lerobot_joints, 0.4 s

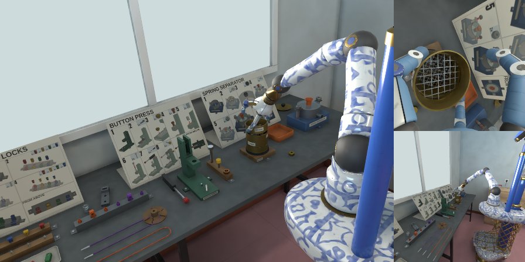R joints 65 43 55 108 -54 17 74, 613 -164 170, 59 6 -80, 48 -83 29, 106, tips 0 -62 146, 49 28 147, -55 35 146. Torso joints 531. Base. Camera -285 768 828, 72 -50 -47, -61 -78 -11
{"j1.pos": 65.2, "j2.pos": 42.6, "j3.pos": 54.9, "j4.pos": 108.1, "j5.pos": -53.6, "j6.pos": 16.9, "j7.pos": 74.3, "grip.pos": 75, "thumb_x.pos": 0.0, "thumb_y.pos": -62.3, "thumb_z.pos": 146.3, "index_x.pos": 48.6, "index_y.pos": 28.1, "index_z.pos": 146.9, "middle_x.pos": -55.2, "middle_y.pos": 34.8, "middle_z.pos": 146.2, "t1.pos": 531.3, "forward.pos": 0.0, "left.pos": 0.0, "turn_left.pos": 0.0}

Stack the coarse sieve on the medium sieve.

{"j1.pos": 63.8, "j2.pos": 42.3, "j3.pos": 52.4, "j4.pos": 108.7, "j5.pos": -54.8, "j6.pos": 13.2, "j7.pos": 75.7, "grip.pos": 64, "thumb_x.pos": 0.0, "thumb_y.pos": -56.2, "thumb_z.pos": 146.8, "index_x.pos": 48.9, "index_y.pos": 28.2, "index_z.pos": 146.9, "middle_x.pos": -48.5, "middle_y.pos": 27.2, "middle_z.pos": 147.1, "t1.pos": 531.4, "forward.pos": 0.0, "left.pos": 0.0, "turn_left.pos": 0.0}
